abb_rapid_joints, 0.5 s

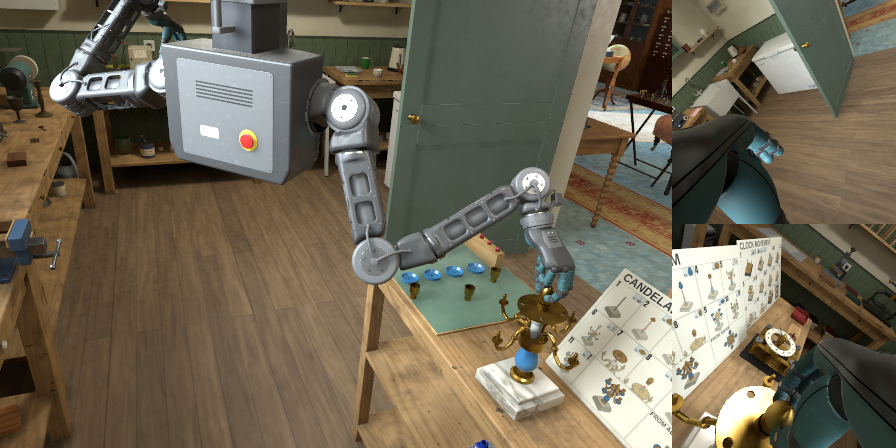R joints -26 19 77 117 -3 -111 62, 20 -725 286, 1 0 -100, -70 -72 0, 18, tips 12 31 124, 23 65 125, 5 63 124, -10 42 57. L joints -35 69 84 123 90 -102 13, 325 502 572, 0 0 -100, -100 0 0, 96, tips 15 12 123, 21 -106 124, 4 -106 125, -13 -107 122. Torso joints 562. Base. Camera -964 -666 861, 81 36 -46, 43 -90 6
T_ROB_R: MoveAbsJ [-25.9,18.9,77.5,117.3,-2.8,-110.9,61.6], vmax, fine, tool0;
T_ROB_R: g_MoveTo 18.2;
T_ROB_R: Set_thumb [12.0,30.7,123.9];
T_ROB_R: Set_index [23.4,65.4,125.0];
T_ROB_R: Set_middle [5.2,62.5,123.9];
T_ROB_R: Set_ring [-10.0,42.3,56.6];
T_ROB_L: MoveAbsJ [-35.3,69.0,83.8,123.5,90.4,-102.1,12.7], vmax, fine, tool0;
T_ROB_L: g_MoveTo 96.0;
T_ROB_L: Set_thumb [15.0,12.0,123.1];
T_ROB_L: Set_index [21.1,-105.7,124.2];
T_ROB_L: Set_middle [4.0,-106.2,125.3];
T_ROB_L: Set_ring [-12.6,-106.9,121.5];
Set_torso [562.4];
Set_base [0.0,0.0,0.0];

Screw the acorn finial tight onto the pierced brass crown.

T_ROB_R: MoveAbsJ [-28.7,17.2,78.8,119.2,2.8,-106.0,55.3], vmax, fine, tool0;
T_ROB_R: g_MoveTo 20.4;
T_ROB_R: Set_thumb [12.2,28.4,124.0];
T_ROB_R: Set_index [23.6,67.7,125.1];
T_ROB_R: Set_middle [5.2,64.7,124.3];
T_ROB_R: Set_ring [-10.0,41.9,56.6];
T_ROB_L: MoveAbsJ [-35.3,68.9,83.8,123.5,90.4,-102.0,12.8], vmax, fine, tool0;
Set_base [0.0,-0.1,0.0];
